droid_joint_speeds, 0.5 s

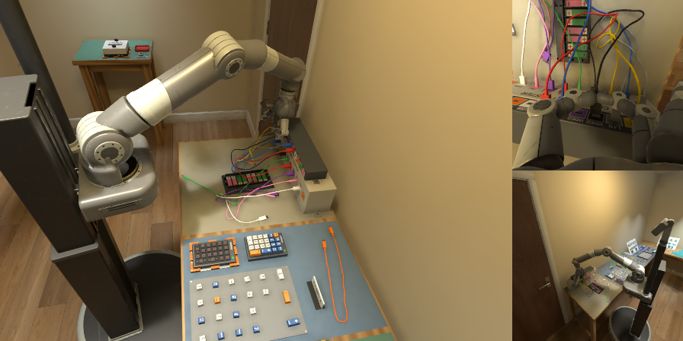R joints -7 59 21 63 -47 88 -79, 684 188 952, -17 -11 -98, 13 98 -14, 0, tips 0 -14 158, 30 127 155, 0 7 160, -30 126 155. Torso joints 825. Base. Camera 149 -727 1716, 33 66 -68, 92 -39 7

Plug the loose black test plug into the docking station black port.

[-0.01, 0.01, -0.01, -0.04, -0.01, 0.03, -0.02, 1.00, 0.000, 0.000, 0.000, 0.000, 0.000, 0.000, 0.000, 0.000, 0.000, 0.000, 0.000, 0.000, 0.000, 0.000, 0.000, 0.000]
